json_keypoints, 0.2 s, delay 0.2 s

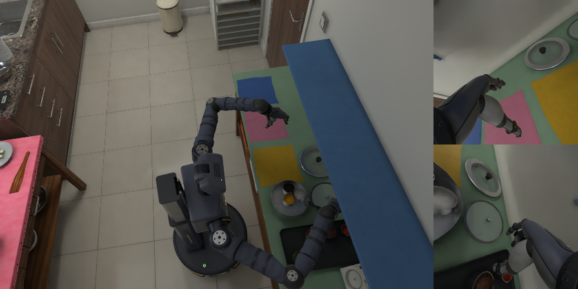R 641 -201 897, 18 -18 -97, 72 69 0, 49, tips 15 3 124, 15 91 125, 6 43 74, -10 41 66, -21 40 59. L 530 340 953, 0 0 -100, -100 0 0, 96, tips 15 12 123, 21 -106 124, 4 -106 125, -13 -107 122, -28 -104 102. Base. Camera 52 -527 2378, 7 50 -86, 97 -23 -6
{"right": {"points": [619.2, -178.7, 1012.8, 615.6, -224.6, 896.7, 665.7, -176.5, 896.9], "thumb": [14.8, 2.7, 124.4], "index": [15.2, 90.8, 125.4], "middle": [6.1, 43.4, 74.2], "ring": [-9.6, 40.7, 65.8], "little": [-20.9, 39.6, 59.2]}, "left": {"points": [530.0, 339.8, 1072.9, 471.9, 339.8, 952.9, 587.9, 339.8, 952.9], "thumb": [15.1, 12.0, 123.1], "index": [21.1, -105.7, 124.2], "middle": [4.0, -106.2, 125.3], "ring": [-12.5, -106.9, 121.5], "little": [-28.1, -104.4, 102.2]}, "base": [0.0, 0.0, 0.000]}

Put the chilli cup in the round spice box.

{"right": {"points": [672.1, -239.5, 1010.7, 654.9, -283.3, 895.0, 716.6, -251.2, 894.6], "thumb": [14.8, 2.4, 124.4], "index": [15.2, 90.5, 125.3], "middle": [6.1, 43.3, 73.8], "ring": [-9.7, 40.7, 65.8], "little": [-20.7, 39.6, 59.3]}, "left": {"points": [530.1, 339.9, 1072.8, 472.0, 339.9, 952.8, 588.0, 339.9, 952.7]}}
